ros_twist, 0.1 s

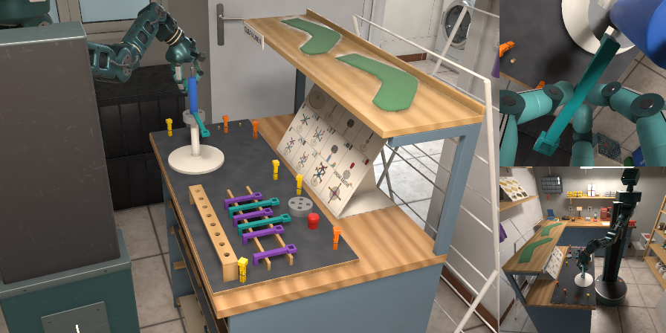R 537 -418 233, 2 -7 -100, 5 100 -7, 12, tips 0 -18 153, 10 6 152, -11 6 151. Base. Camera -940 -52 834, 80 -32 -51, -36 -93 1

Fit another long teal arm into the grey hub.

twist: {linear: {x: 0.002, y: 0.003, z: -0.019}, angular: {x: 0.00, y: 0.00, z: 0.00}}
gripper: {position: 0.000}
thumb: {thumb_x: 0.000, thumb_y: 0.000, thumb_z: 0.000}
index: {index_x: 0.000, index_y: 0.000, index_z: 0.000}
middle: {middle_x: 0.000, middle_y: 0.000, middle_z: 0.000}
cmd_vel: {linear: {x: 0.000, y: 0.000}, angular: {z: 0.00}}
